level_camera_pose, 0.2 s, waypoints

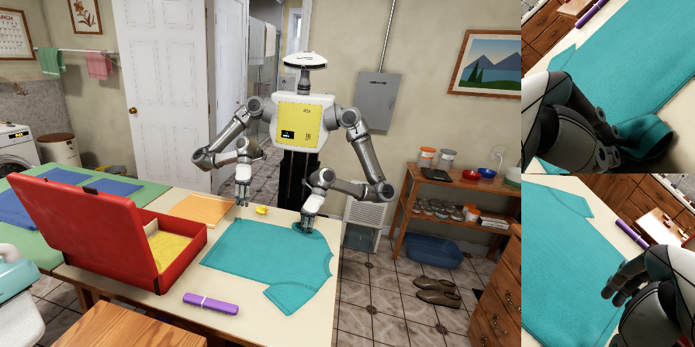R -39 562 1011, 0 100 -6, -6 -6 -100, 59, tips 13 14 134, 25 89 135, 7 88 135, -11 89 131. L 217 659 955, -2 100 -5, 51 5 86, 0, tips 17 -41 135, 25 -53 135, 6 -51 135, -11 -51 131. Base. Camera 1497, 2 40 92, 100 -4 0
R490641503500600494494494400059t500500500i500500500m500500500r500500500 L554665489498600495551505586000t500500500i500500500m500500500r500500500 B500500500

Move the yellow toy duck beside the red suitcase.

R490641503500600494494494400058 L554663488498600496551505586000t505461480i494521490m500510494r500499500
